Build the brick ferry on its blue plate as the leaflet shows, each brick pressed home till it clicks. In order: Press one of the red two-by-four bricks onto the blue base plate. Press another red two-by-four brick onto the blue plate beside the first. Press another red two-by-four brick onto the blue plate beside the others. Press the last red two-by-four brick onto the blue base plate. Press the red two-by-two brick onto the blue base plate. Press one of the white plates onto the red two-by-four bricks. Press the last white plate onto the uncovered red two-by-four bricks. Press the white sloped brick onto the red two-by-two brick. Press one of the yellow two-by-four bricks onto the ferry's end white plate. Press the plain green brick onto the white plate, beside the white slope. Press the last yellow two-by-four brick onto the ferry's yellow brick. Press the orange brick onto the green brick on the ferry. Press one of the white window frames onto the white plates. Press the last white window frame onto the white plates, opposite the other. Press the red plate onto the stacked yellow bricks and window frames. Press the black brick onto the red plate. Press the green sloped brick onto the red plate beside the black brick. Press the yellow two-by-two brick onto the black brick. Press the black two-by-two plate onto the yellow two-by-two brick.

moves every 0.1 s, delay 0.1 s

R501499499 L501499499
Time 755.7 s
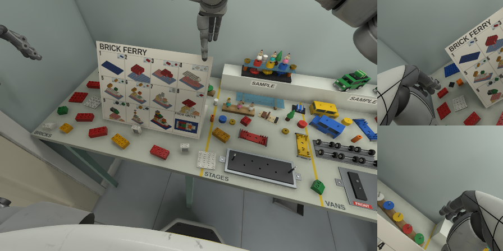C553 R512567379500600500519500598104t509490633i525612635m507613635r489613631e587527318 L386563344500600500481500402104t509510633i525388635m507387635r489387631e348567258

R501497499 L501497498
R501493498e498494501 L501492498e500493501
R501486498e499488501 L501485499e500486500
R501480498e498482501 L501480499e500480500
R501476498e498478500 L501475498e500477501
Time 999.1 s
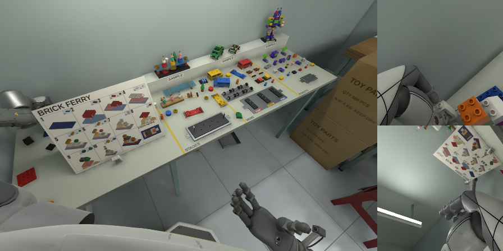C553 R540592267474405518425531558104t509490633i525612635m507613635r489613631e570620156 L329660387499600502537503407000t517457632i519445634m507452568r489454561e357559292

L503499496500495500500t503469484
L503498495t503469484
L502498496t503469484
Lt503469484
L501500499t503469484
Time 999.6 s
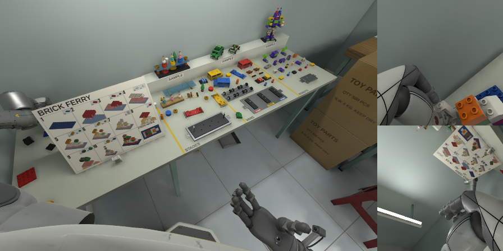C553 R540592267474405518425531558104t509490633i525612635m507613635r489613631e570620156 L330660385499600502542503409000t517457632i519445634m507452568r489454561e356560290

L501501500t503469484
L501501500t503469484
L500503499t503469484
L500504498t503469484
Lt503469484i506529483e501503503
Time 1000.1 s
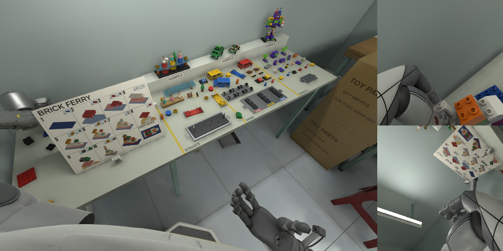C553 R540592267475405517425531558104t509490633i525612635m507613635r489613631e569620156 L329661386499600502542503409000t517457632i519445634m507452568r489454561e356561291

Lt503469484
Lt503469484
Lt503469484
L500505499t503469484
L500507499t503469484
Lt503469484
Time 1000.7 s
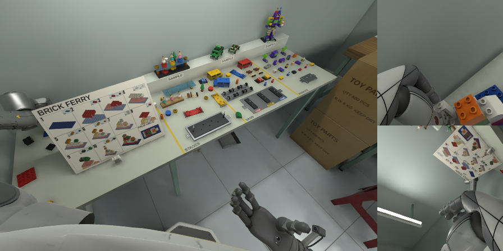C553 R540592267475405517425531559104t509490633i525612635m507613635r489613631e569620156 L329661386499600503542503409000t517457632i518446634m507452568r489454561e356561291

Lt503469484
L500507499t503469484
Lt503469484
Lt503469484
L500508499t503469484
L500509499t503469484
Lt503469484
Lt503469484
Lt503469484
Lt503469484i506530482
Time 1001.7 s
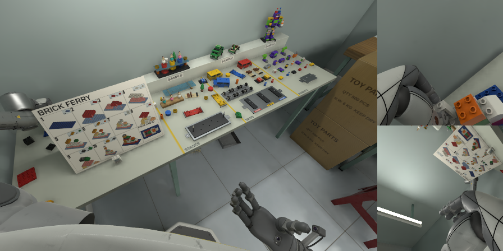C553 R540592267475405517425531559104t509490633i525612635m507613635r489613631e569620157 L329661386499600503542503409000t517457632i519446634m507452568r489454561e356561292

Lt503469484
L500506499t502484494i503516493
L500502499t500499500i499500500
L500499499t500501500
Li500499500
Lt500500499
Lt500500499i500499499
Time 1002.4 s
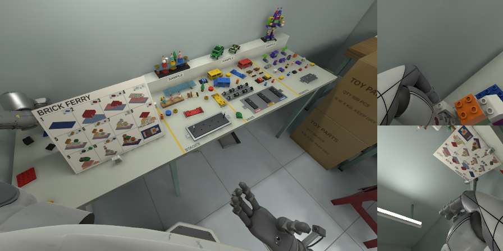C553 R540592267474405518425531558104t509490633i525612635m507613635r489613631e570620156 L329661385499600502542502409000t517460633i518444634m507452568r489454561e357560291

L502492498t499504500i499495500m500500501
L501482499t498509501i498488501m500501505r500502505
L501476499t498509501i498488501m500501504r500501506
L501476498t499505501i499492501m500501508r500501506
L501481499r500501506
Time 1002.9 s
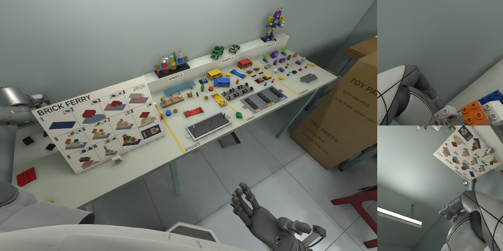C553 R540592267474405518425531558104t509490633i525612635m507613635r489613631e570620156 L330652386499600502542503409010t516468633i516432635m507453573r489455566e355553289

Lt500500501m500500505
L501498499r500501503
L501499499m500500502
Lm500500502r500500501
Lt501498500i500501500
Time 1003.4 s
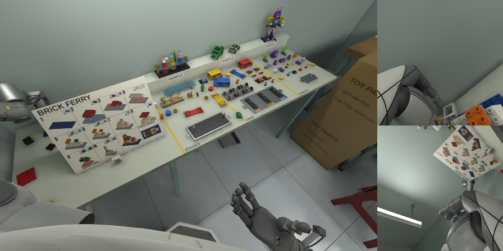C553 R540592267474405518425531558104t509490633i525612635m507613635r489613631e570620156 L329651385499600502542502409011t515469634i517430635m507453579r489457571e355552289

L501500501499500500500t501495500i500504500
L500500502498500499500t501495500
L501500502t501495500i500504500
L501499500t501496500i501504500
Lt501496500i501504500
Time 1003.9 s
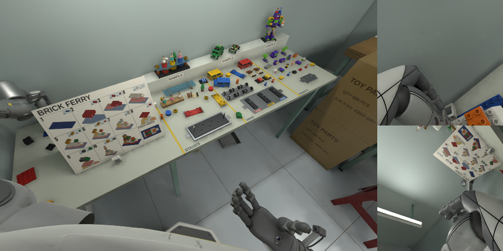C553 R540592267474405518425531558104t509490633i525612635m507613635r489613631e570620156 L329651386500600500542500409002t516462634i517435635m507453580r489456571e356551291

Lt501496500i501504500
Lt501496500i500504500
Lt501496500i500504500
L501501499t501496500i500504500
L501502499i500504500
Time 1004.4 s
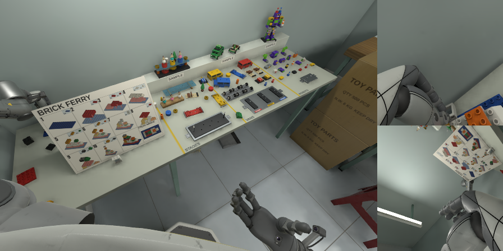C553 R540592267474405518425531558104t509490633i525612635m507613635r489613631e570620156 L329651386500600500542500409000t517456634i518441636m507453580r489456571e356552291

L501503499i500502499
L501503499t501495498i501505498m500500498r500500498
L501503499i501505498m500500497r500500497
L501503498i501505499m500500496r500500497
L501503498t500496499m500500497r500500497
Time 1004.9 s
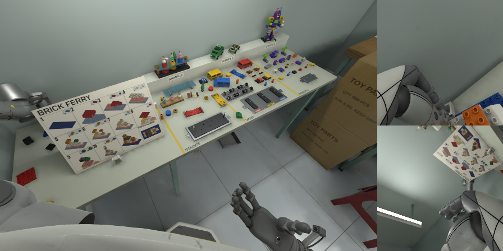C553 R540592267474405518425531558104t509490633i525612635m507613635r489613631e570620156 L330654386500600500542500409000t518455634i518443635m507453577r489456569e357553292

L500503499m500500497r500499497
L501503499
L501503499e502502504
hold
hold
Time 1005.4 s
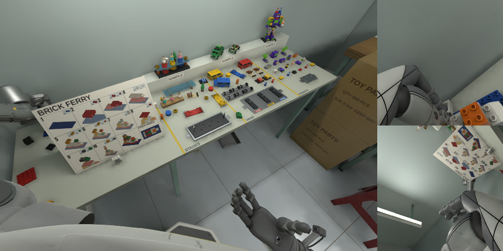C553 R540592267474405518425531558104t509490633i525612635m507613635r489613631e570620156 L329656387500600500542500409000t518456634i518443636m507453574r489455566e357555293

Li501504499
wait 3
Lt500500499i499499499
Lt498514501i498486501m500500503r500501503
Lt496524500i498477501m500500505r500501505
Lt496528500i499472500m499500506r500501505
Li499481499m499500502
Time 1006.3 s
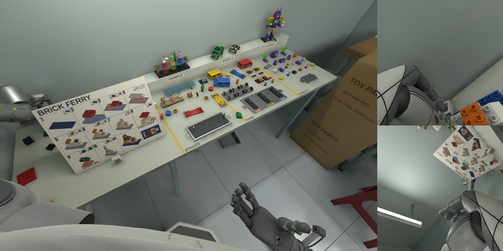C553 R540592267474405518425531558104t509490633i525612635m507613635r489613631e570620156 L329656386500600500542500409016t515472635i517426637m507453578r489456569e357555293

Lm500500501
hold
Lm500500501
Li500501500
hold
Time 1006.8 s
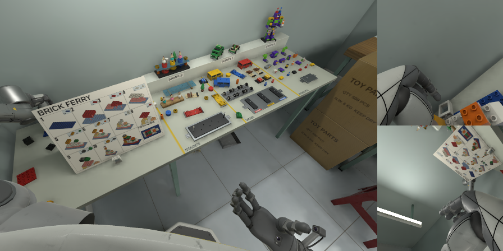C553 R540592267474405518425531558104t509490633i525612635m507613635r489613631e570620156 L329656386500600500542500409037t513486634i516412636m507453580r489457571e357555293

L501491499
L501479498
L504477494499507501500
L507485488498518502500
L509494483499526503500
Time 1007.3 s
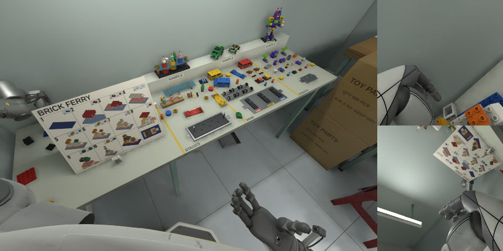C553 R540592267475405517425531558104t509490633i525612635m507613635r489613631e570620156 L330649384498600499530500405037t513486634i516413636m506453580r489457571e356547291

L510502478499528504500
L510506476499529504500
L509505476499529504500
L508503476500529505500
L506502475501529505500
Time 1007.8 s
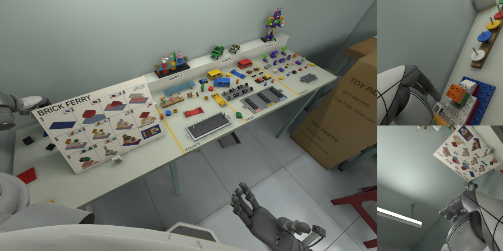C553 R540592267475405518425531558104t509490633i525612635m507613635r489613631e570620156 L334651374490599501482499402037t513486634i516413636m506453580r489457571e357540291

L503499476501529505500
L501497478502529504500
L499495480503529504500e496504492
L496495482504528504500
L494495484504526504500
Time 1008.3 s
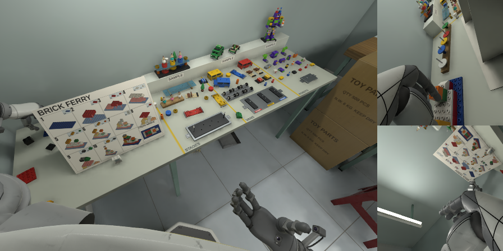C553 R540592267474405518425531558104t509490633i525612635m507613635r489613631e570620156 L334649364483598513434499425037t513486634i516413636m506453580r489457571e355539287

L494497487504522503500
L495499492503515502500
hold
hold
L501499499500500500500
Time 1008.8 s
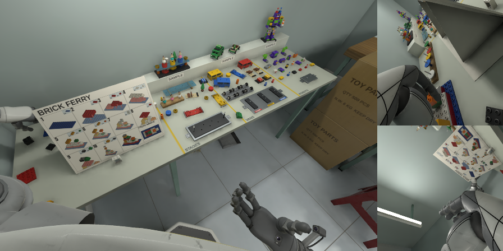C553 R540592267474405518425531558104t509490633i525612635m507613635r489613631e570620156 L331649360484596523415499447037t513486634i516413636m506453580r489457571e354542286

hold
hold
B500504497
B501515490
B503528482
B505540474
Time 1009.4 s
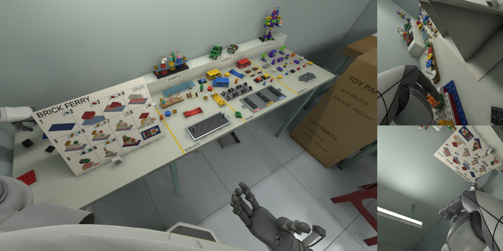C553 R539592267475405517425530558104t509490633i525612635m507613635r489613631e568620157 L330648360484596524415499447037t513486634i516413636m506453580r489457571e352542287

R495499501 B506547470
L498502501 B506548469
B506544471
B505536476
B503524484
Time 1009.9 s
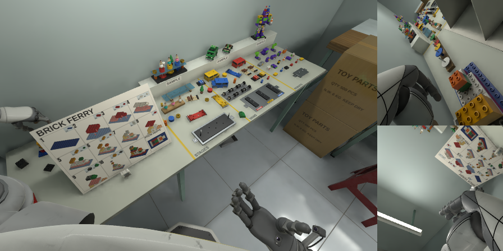C553 R541592267474405518425531558104t509490633i525612635m507613635r489613631e571620155 L332650360485596523415499447037t513486634i516413636m506453580r489457571e356541285

hold
hold
hold
hold
hold
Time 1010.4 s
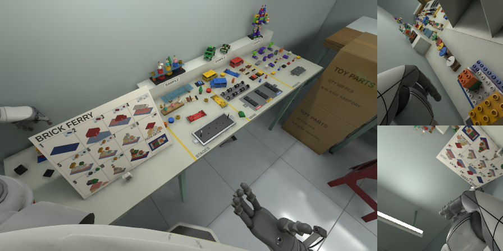C553 R540592267475405517425531559104t509490633i525612635m507613635r489613631e569620156 L331648360484596523415499447037t513486634i516413636m506453580r489457571e353541286

L498502500
hold
hold
hold
hold
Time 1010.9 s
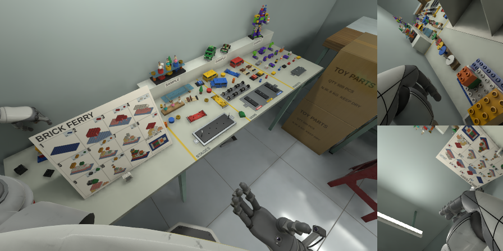C553 R540592267475405517425531558104t509490633i525612635m507613635r489613631e570620156 L331649360484596523415499447037t513486634i516413636m506453580r489457571e354542286

L497509497502508501500
L494519496504514501500
L495524498503511501500
L498523499502506501500
L501514499501503501500
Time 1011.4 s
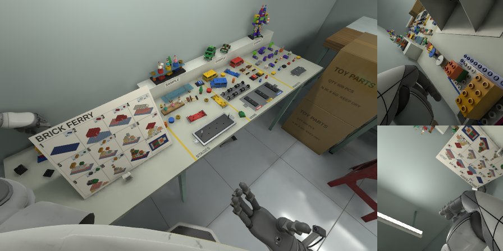C553 R540592267474405518425531558104t509490633i525612635m507613635r489613631e570620156 L330658359487595530408500461037t513486634i516413636m506453580r489457571e356553290

hold
hold
hold
L501505499500497500500i500502500
L501512499500495499500t500497500i500505500
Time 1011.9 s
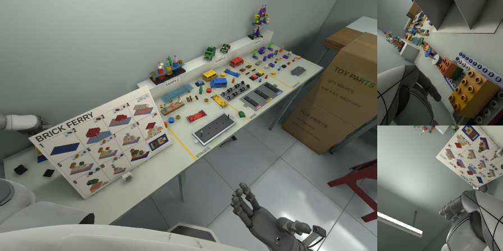C553 R540592267474405518425531558104t509490633i525612635m507613635r489613631e570620156 L330661359487595530408500460037t513486634i516413636m506453580r489457571e356555290

L501516499500496500500i500505500
L501518499i500506500
L502516499500499500500t500497500i500506500
L500511499i500506500
L501506499t500497500i500506500
